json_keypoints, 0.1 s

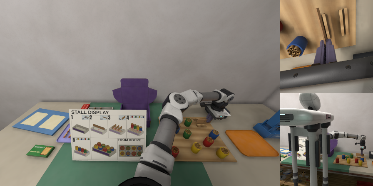R 690 -489 930, 0 1 -100, 100 -1 0, 2. Base. Camera 258 0 1482, 81 0 -58, 0 -100 0
{"arm": {"points": [689.7, -490.1, 1050.0, 678.4, -489.3, 930.1, 700.7, -489.5, 930.0]}, "base": [0.0, 0.0, 0.000]}

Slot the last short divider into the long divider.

{"arm": {"points": [689.9, -490.3, 1091.0, 679.4, -489.3, 971.1, 699.7, -489.5, 971.0]}, "base": [0.0, 0.1, 0.000]}
